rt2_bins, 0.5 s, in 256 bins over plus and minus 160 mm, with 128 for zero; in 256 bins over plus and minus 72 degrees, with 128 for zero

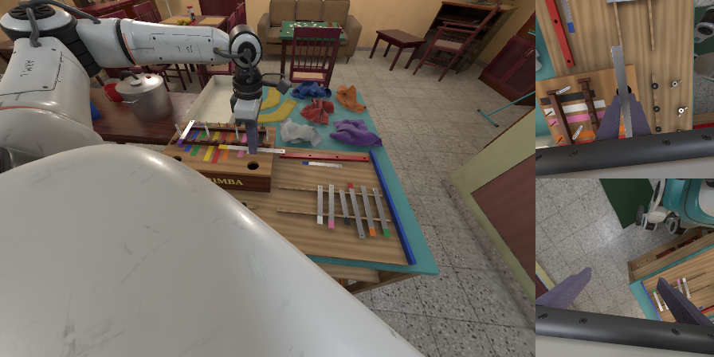R 303 -319 496, 0 0 -100, 0 100 0, 128. L 408 363 208, 0 -1 -100, -82 -58 1, 17. Base. Head 42 52. Camera 126 51 582, 46 41 -78, 67 -74 0

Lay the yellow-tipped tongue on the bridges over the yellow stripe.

0 128 128 128 128 128 128 0 125 201 130 128 128 196 255 128 128 128 128 128
